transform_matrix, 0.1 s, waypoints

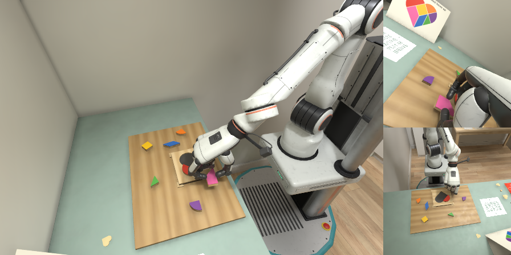R 501 153 50, 0 2 -100, 100 -6 0, 13, tips 25 41 155, 25 89 157, 9 62 91, -14 58 82, -31 58 74. Base. Camera 619 558 649, -11 -74 -66, -98 18 -3
matrix: 0.061 0.998 -0.001 0.501 0.998 -0.061 0.021 0.153 0.021 -0.003 -1.000 0.050; gripper: 0.013; thumb: 0.025 0.041 0.155; index: 0.025 0.089 0.157; middle: 0.009 0.062 0.091; ring: -0.014 0.058 0.082; little: -0.031 0.058 0.074
base: 0.000 0.000 0.000

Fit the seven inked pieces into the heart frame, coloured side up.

matrix: 0.326 0.945 0.002 0.512 0.945 -0.326 0.003 0.117 0.003 0.001 -1.000 0.050; gripper: 0.000; thumb: 0.025 0.047 0.152; index: 0.026 0.083 0.154; middle: 0.009 0.063 0.090; ring: -0.015 0.059 0.081; little: -0.030 0.059 0.072
base: 0.001 0.000 0.000
